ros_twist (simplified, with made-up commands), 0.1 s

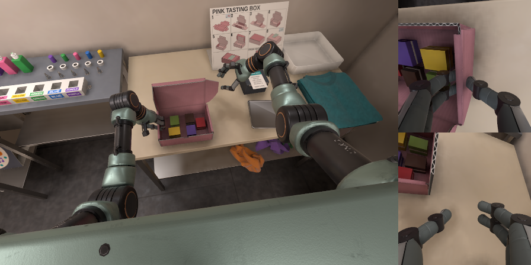R 706 -193 146, 30 60 -75, 92 3 39, 40, tips 0 -29 145, 12 28 146, -12 28 147. L 554 119 58, 15 -28 -95, 2 96 -28, 3, tips 0 9 144, 12 -12 146, -12 -11 146. Base. Camera 116 -10 747, 49 -6 -87, -13 -99 0

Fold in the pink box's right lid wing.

right_twist: {linear: {x: -0.036, y: 0.094, z: 0.002}, angular: {x: 0.03, y: 0.33, z: 0.04}}
right_gripper: {position: 0.055}
right_thumb: {thumb_x: 0.000, thumb_y: 0.000, thumb_z: 0.000}
right_index: {index_x: 0.000, index_y: 0.000, index_z: 0.000}
right_middle: {middle_x: 0.000, middle_y: 0.000, middle_z: 0.000}
left_twist: {linear: {x: 0.001, y: 0.000, z: -0.016}, angular: {x: 0.00, y: 0.00, z: 0.00}}
left_gripper: {position: 0.000}
left_thumb: {thumb_x: 0.000, thumb_y: 0.000, thumb_z: 0.000}
left_index: {index_x: 0.000, index_y: 0.000, index_z: 0.000}
left_middle: {middle_x: 0.000, middle_y: 0.000, middle_z: 0.000}
cmd_vel: {linear: {x: 0.000, y: 0.000}, angular: {z: 0.00}}
